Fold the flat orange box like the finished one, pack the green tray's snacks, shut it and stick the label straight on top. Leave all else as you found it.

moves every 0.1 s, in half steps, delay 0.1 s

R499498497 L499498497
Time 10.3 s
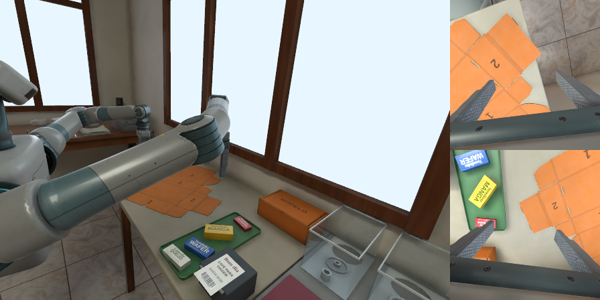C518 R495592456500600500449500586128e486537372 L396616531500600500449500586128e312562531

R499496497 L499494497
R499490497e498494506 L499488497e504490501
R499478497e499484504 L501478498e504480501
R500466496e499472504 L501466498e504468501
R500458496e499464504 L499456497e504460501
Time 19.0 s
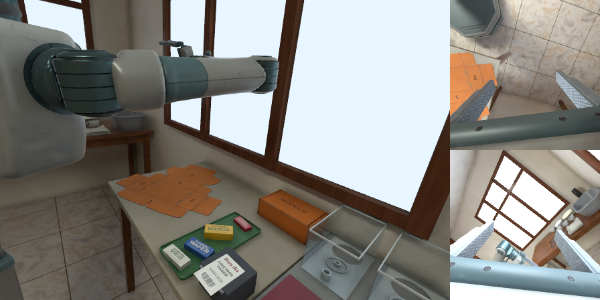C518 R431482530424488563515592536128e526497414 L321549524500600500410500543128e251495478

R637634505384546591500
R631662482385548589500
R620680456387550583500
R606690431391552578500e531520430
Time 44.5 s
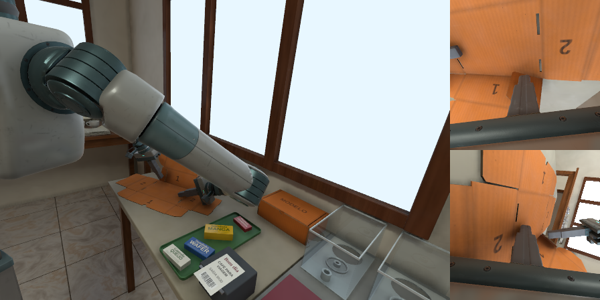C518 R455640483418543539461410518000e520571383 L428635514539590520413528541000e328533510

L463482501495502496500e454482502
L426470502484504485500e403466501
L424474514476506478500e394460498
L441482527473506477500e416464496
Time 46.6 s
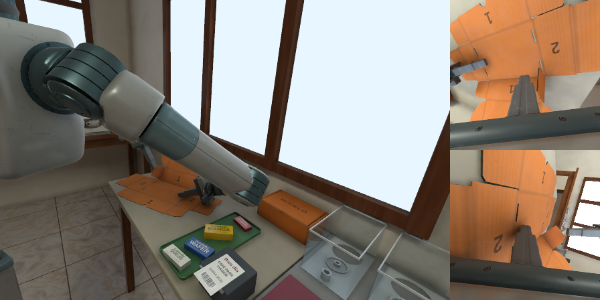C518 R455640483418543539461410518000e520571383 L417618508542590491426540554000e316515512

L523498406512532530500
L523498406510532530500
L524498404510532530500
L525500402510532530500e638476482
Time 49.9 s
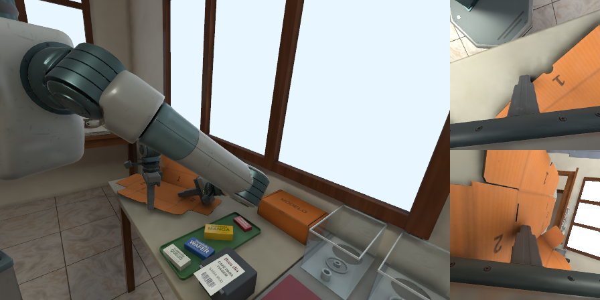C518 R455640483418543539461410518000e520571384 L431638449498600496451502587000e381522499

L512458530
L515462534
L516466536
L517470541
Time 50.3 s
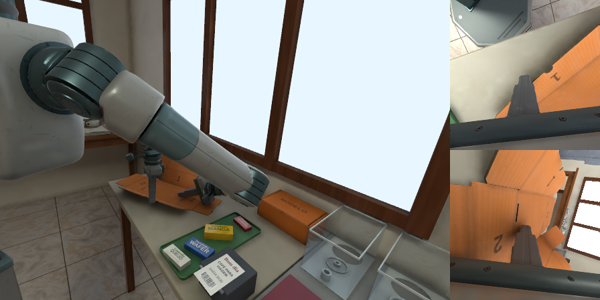C518 R455640483418543539461410518000e520571384 L432630452498600496451502587000e380516501

L515476538
L505496515
L494518489
L481534465
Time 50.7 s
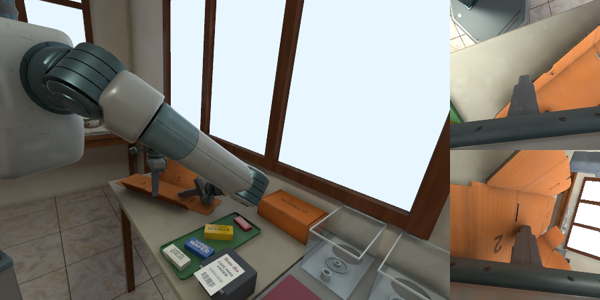C518 R455640483418543539461410518000e520571384 L434626456498600497451502587000e379513501

L478536457503498497500e517526489
L481526467507488494500
L486518482511478489500
L490514494513470488500
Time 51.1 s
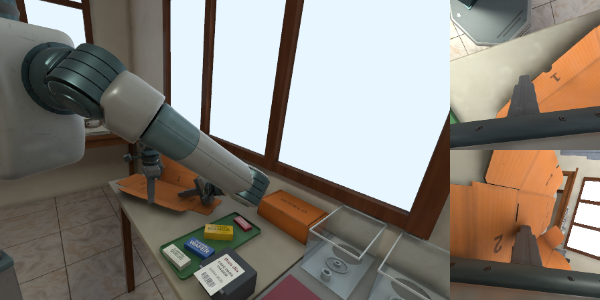C518 R455640483418543539461410518000e520571383 L430632449500600499449501586000e381517500

L491514501514468486500
L492512503516468487500
L492512503516468487500
L492512503516466487500
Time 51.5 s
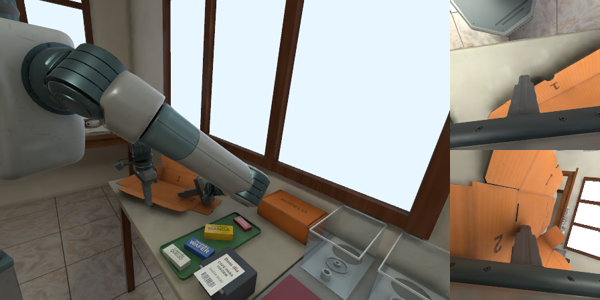C518 R455640483418543539461410518000e520571383 L429634449507599508434498575000e380522500

L492514503516466487500
L492512505516466487500e504540489
L492512505516468487500
L490512503516468487500
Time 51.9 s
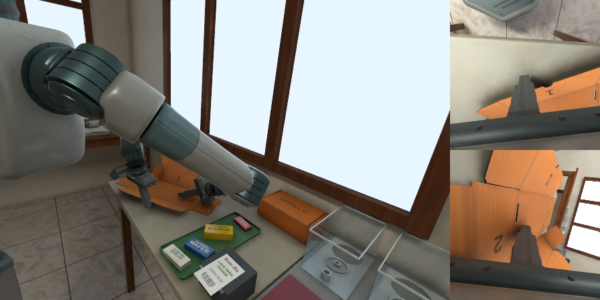C518 R455640483418543539461410518000e520571384 L427637449512597521418498558000e380531498

L490512503516470487500
L493508502511478489500
hold
hold
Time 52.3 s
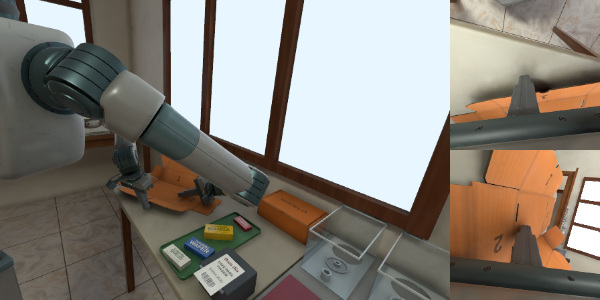C518 R455640483418543539461410518000e520571384 L426638449515594530411500545000e380537496

hold
hold
L499510536510500497500
L499514570518500492500e459526512
L492498589518500486500e425526527
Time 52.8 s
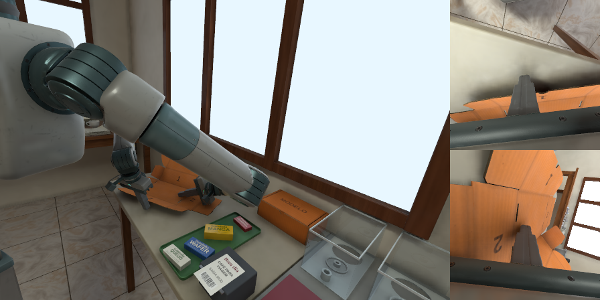C518 R455640483418543539461410518000e520571384 L426639451516593532410500543000e380538496

L484472586512500481500e394518541
L483454590500498483500
L483450588489500489500
L492456589481502499500
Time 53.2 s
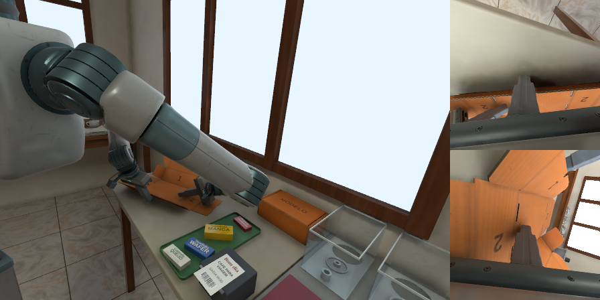C518 R455640484419543539461410518000e520571384 L424636465524589539410505543000e365541502

L501466588474502505500e425414540
L512486590471502508500e449420528
L518500582473502509500
L502500535490500503500
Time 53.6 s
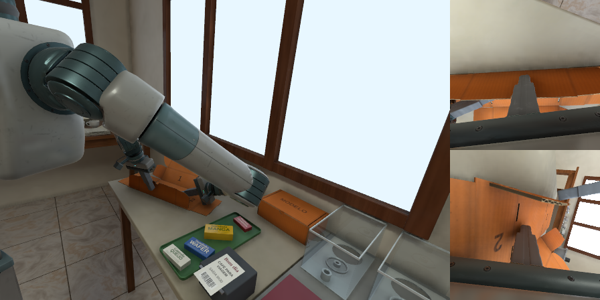C518 R455640484419543539461410518000e520571383 L424630479522594526410509543000e351528509

L475494482513498494500
L441496452526498488500
L417508453528498487500e465558495
L407520475521498484500e421572493
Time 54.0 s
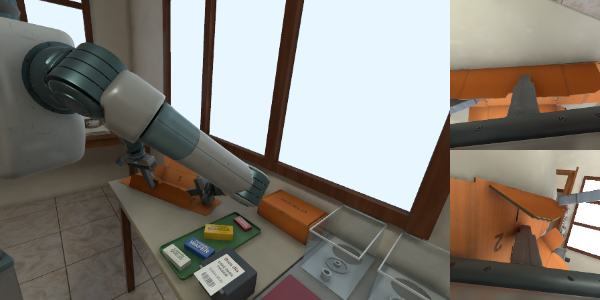C518 R455640484419543539461410518000e520571383 L421630480523593527410509543000e348528510

L407528492513498482500e378580490
L419526503500498477500e337576483
L437520508491498469500e319556474
L454512508484500464500e323532469
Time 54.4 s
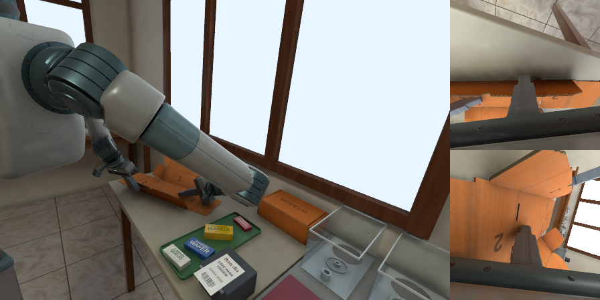C518 R455640484419543539461410518000e520571383 L405634477532588536411515543000e330540509

L463508507482500463500e338512466
L467508507482502463500e350504460
L469506509480500462500e360500453
L467506509481500461500e368500447
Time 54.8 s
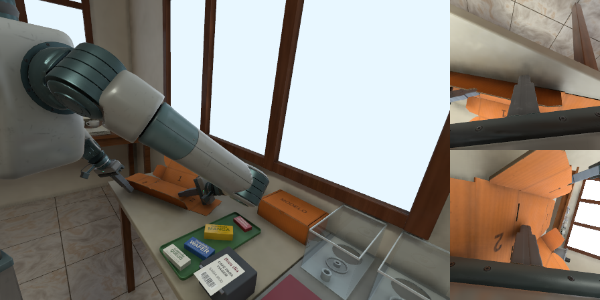C518 R455640484419543539461410518000e520571383 L398636479550582528416538540000e301544503

L467504509481502461500e375504439
L467504507480502462500
L467502507481502465500
L475502503488502476500
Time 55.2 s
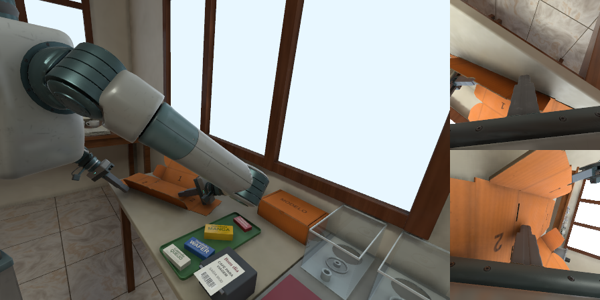C518 R455640484419543539461410518000e520571383 L392637480570569517430563533000e274546491

hold
hold
hold
hold
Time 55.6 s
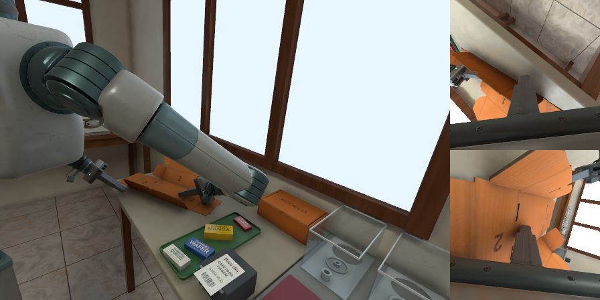C518 R455640484419543539461410518000e520571384 L389637481575564514435569531000e270546487

hold
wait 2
L503500499
hold
hold
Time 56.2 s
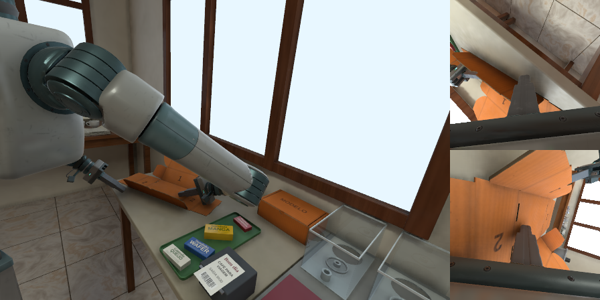C518 R455640484419543539461410518000e520571384 L389637481575564514435569531000e270547487

hold
L503488531500506506500e511470521
L507478560499512515500e530438546
L513474573496516522500e555408570
L517480562496518528500e581400580
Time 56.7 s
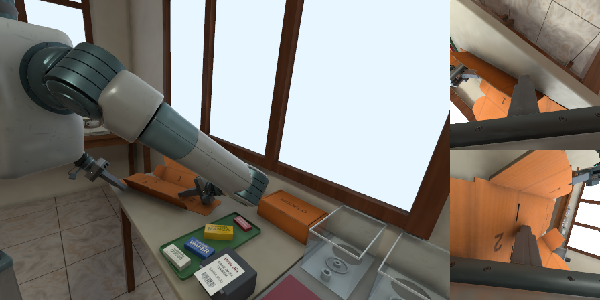C518 R455640484419543539461410518000e520571384 L389636485574567512434567533000e272543490

L518486548494516532500
L521490540495516536500e632380585
L528492534493516540500e666370581
L537494531492516542500e696366571
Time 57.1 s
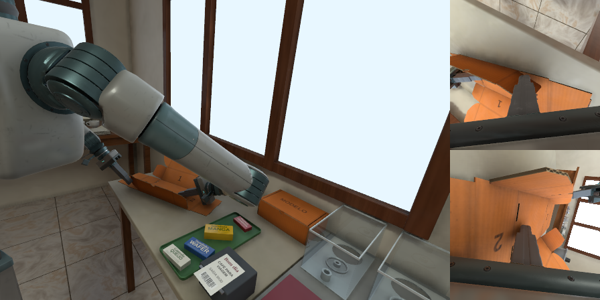C518 R455640484419543539461410518000e520571384 L393633494560580501426554539000e295519507

L543496527491514540500e698382548
L549498519491510535500e676412527
L551500511492508531500e650444510
L562504496491508529500e634472502
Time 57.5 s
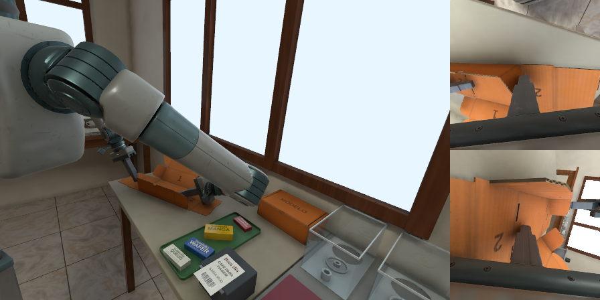C518 R455640484419543539461410518000e520571384 L399632498542590494419541543000e319505513

L572508478489508528500e621506497
L574516451487508527500e596540496
Re495502507 L563526426490506520500e566562495
L537522437e522568498
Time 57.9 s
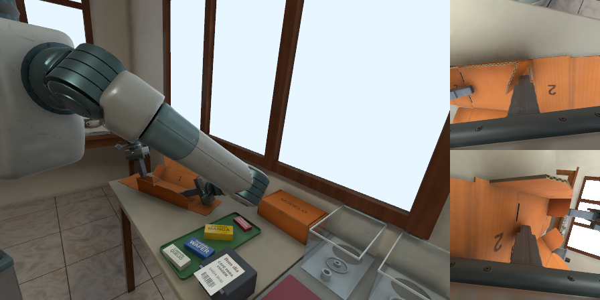C518 R455640484419543539461410518000e520571383 L411633496525596487415529545000e340503513

L506500490e463556503
L474482539502498494500e402546505
L447476561506496483500e352546501
L431472551509494476500e326542491
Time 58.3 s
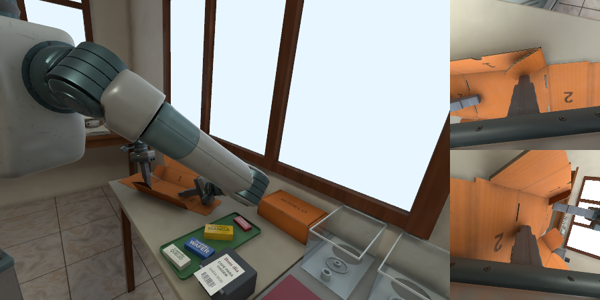C518 R455640484418543539461410518000e520571384 L414634491521597485415526546000e337513513

L426464532511492472500e326530480
L432448510509492476500
L447430493507494481500
L466430487504496489500
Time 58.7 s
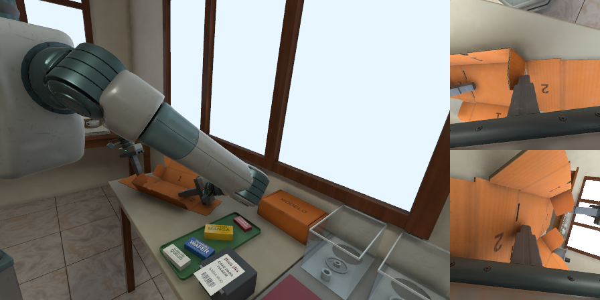C518 R455640484419543539461410518000e520571383 L402628498536593491417536544000e308518511

L485452490
hold
hold
L500502500
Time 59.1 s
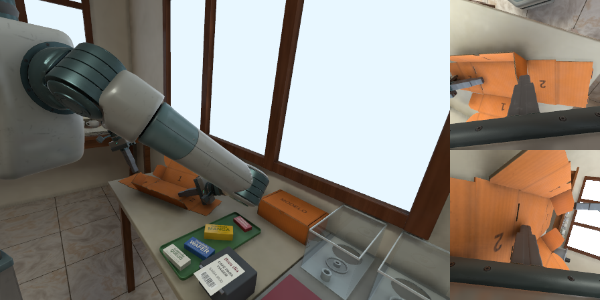C518 R455640484419543539461410518000e520571384 L397618496540591494419539543000e298515508

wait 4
L499500502
hold
hold
hold
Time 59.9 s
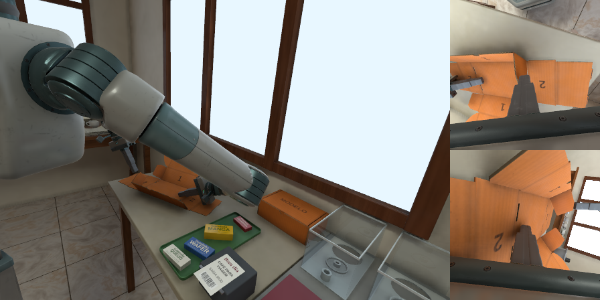C518 R455640484419543539461410518000e520571384 L397619496540591494419539543000e297514508

L481500533503502514500
L460498564504502527500e521468508
L447496589507502539500e524470509
L441496593506502541500e532474510
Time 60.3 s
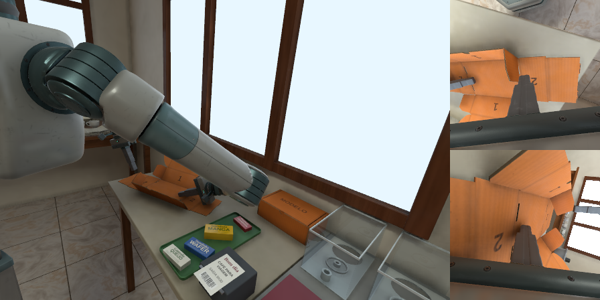C518 R455640484419543539461410518000e520571384 L393618503531595495416530544000e299512509

L438498594506502541500e539472511
L436506593507502539500
L436530583507502533500
L438556568506502524500e510540502
